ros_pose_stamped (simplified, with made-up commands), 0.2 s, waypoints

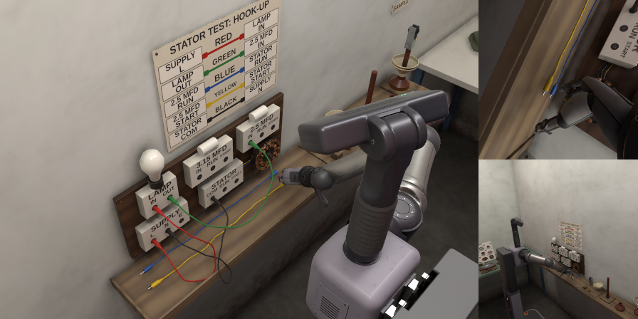R 493 -366 45, 42 -66 -62, 76 63 -16, 52, tips 13 -5 104, 12 83 105, 5 37 63, -8 34 56. Base. Camera -167 515 1181, 52 -50 -70, -70 -71 -1
pose: {position: {x: 0.4930, y: -0.3662, z: 0.0447}, orientation: {x: 0.352, y: 0.829, z: -0.247, w: 0.358}}
gripper: {position: 0.0518}
thumb: {thumb_x: 0.0127, thumb_y: -0.0045, thumb_z: 0.1045}
index: {index_x: 0.0121, index_y: 0.0833, index_z: 0.1049}
middle: {middle_x: 0.0048, middle_y: 0.0365, middle_z: 0.0626}
ring: {ring_x: -0.0080, ring_y: 0.0337, ring_z: 0.0557}
base: {forward: 0.0000, left: 0.0000, turn_left: 0.000}

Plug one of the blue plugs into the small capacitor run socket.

pose: {position: {x: 0.4966, y: -0.3626, z: 0.0247}, orientation: {x: 0.352, y: 0.829, z: -0.247, w: 0.357}}
gripper: {position: 0.0515}
thumb: {thumb_x: 0.0127, thumb_y: -0.0047, thumb_z: 0.1044}
index: {index_x: 0.0121, index_y: 0.0833, index_z: 0.1050}
middle: {middle_x: 0.0058, middle_y: 0.0366, middle_z: 0.0631}
ring: {ring_x: -0.0079, ring_y: 0.0338, ring_z: 0.0564}
base: {forward: 0.0005, left: 0.0004, turn_left: -0.001}
